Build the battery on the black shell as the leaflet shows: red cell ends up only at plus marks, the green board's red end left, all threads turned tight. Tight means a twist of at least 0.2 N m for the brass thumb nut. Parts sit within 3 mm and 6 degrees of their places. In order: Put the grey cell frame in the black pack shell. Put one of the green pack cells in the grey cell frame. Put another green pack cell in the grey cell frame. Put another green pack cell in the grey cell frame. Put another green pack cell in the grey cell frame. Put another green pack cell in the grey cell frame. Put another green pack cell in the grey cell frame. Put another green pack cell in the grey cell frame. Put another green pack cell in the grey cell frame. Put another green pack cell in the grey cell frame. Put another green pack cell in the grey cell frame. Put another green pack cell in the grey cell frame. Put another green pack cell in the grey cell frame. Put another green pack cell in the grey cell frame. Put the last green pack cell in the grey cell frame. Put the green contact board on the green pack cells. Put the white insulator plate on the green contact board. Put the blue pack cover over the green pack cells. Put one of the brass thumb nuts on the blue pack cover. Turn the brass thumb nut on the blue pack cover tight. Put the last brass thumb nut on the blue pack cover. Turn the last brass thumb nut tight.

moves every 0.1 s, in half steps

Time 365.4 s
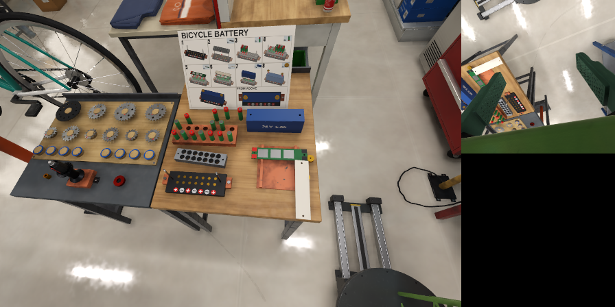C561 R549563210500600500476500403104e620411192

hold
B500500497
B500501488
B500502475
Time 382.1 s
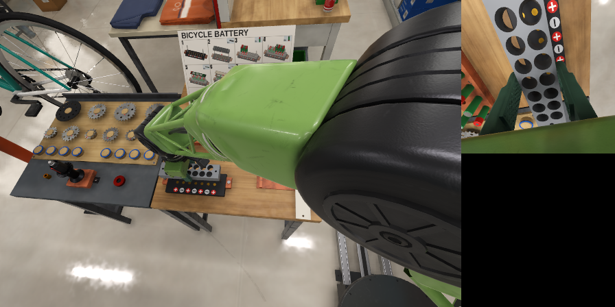C561 R448662319499600501490501401047e527533265

R500522500
R500536500
R500542500
R500548500
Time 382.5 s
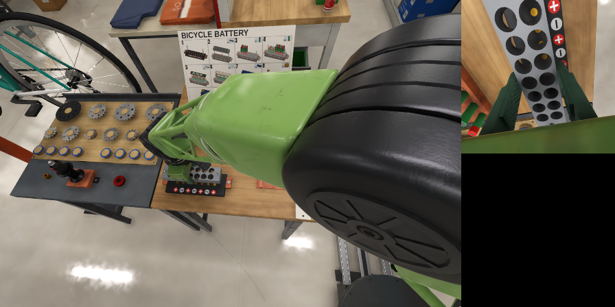C561 R448669319499600501490501401047e525536266

R500548500
R500540500
R500530500
R500522500
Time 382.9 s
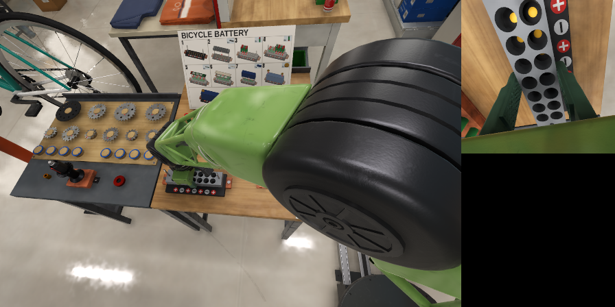C561 R448678319499600501490501401047e522540268

R500514500
R500506500
hold
hold
R500502500500500500511
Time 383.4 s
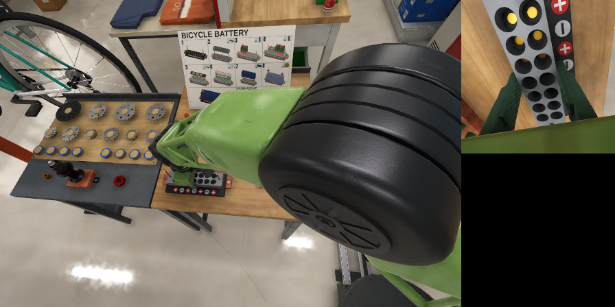C561 R448679319499600500490500401047e521541269

hold
hold
hold
R500492500
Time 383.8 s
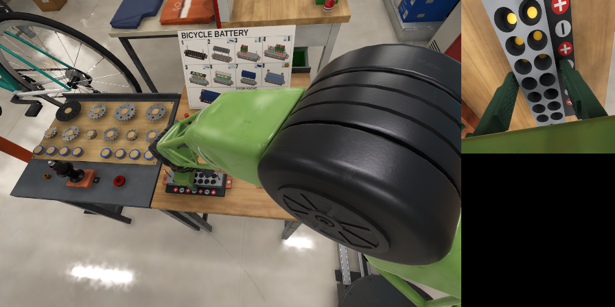C561 R448680319499600500490500401058e521542269

R500482500
R501460503
R498434506
R497432529500500500472
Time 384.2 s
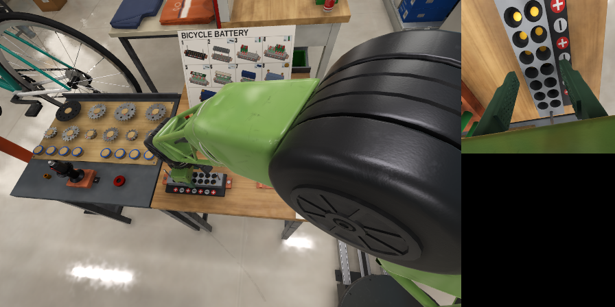C561 R448671320499600501490500401058e524538267

R495454566
R491482597
R488496608
R488500608500502500500
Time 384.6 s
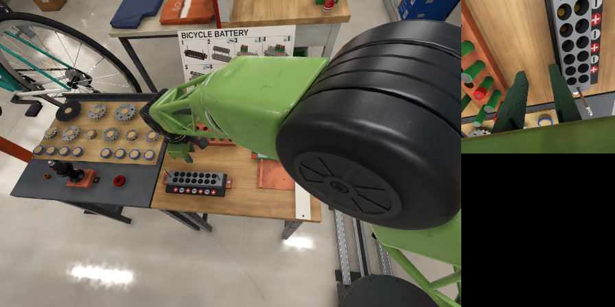C561 R446665338499600500490500401030e525543276

R489502603
R491502593
R492502577
R494502556
